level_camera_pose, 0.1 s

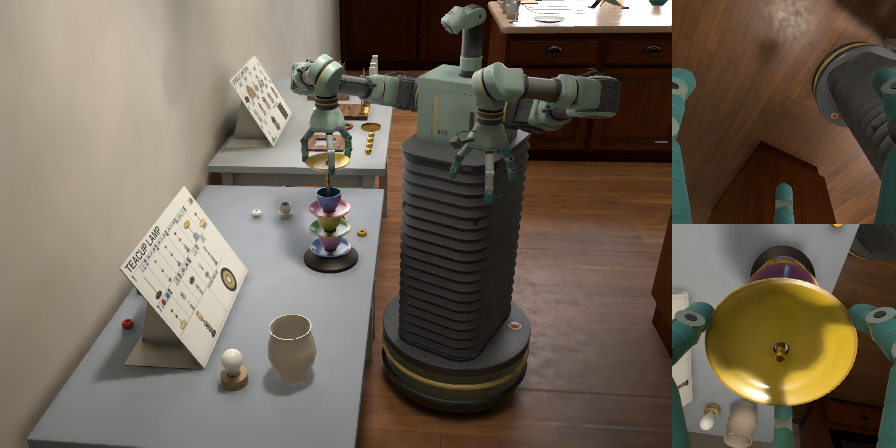R -39 654 1614, 0 100 0, 93 0 -38, 114, tips 0 -68 148, 55 31 147, -56 32 147. L 336 633 1404, 0 100 0, -82 0 57, 142, tips 0 82 147, 71 -41 147, -71 -41 147. Base. Camera 1704, -1 47 89, 100 3 0
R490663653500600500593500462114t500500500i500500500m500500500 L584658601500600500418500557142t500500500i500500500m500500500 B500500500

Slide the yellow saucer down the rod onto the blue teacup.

R490671653500600500593500462099t500506501i488496501m512494501
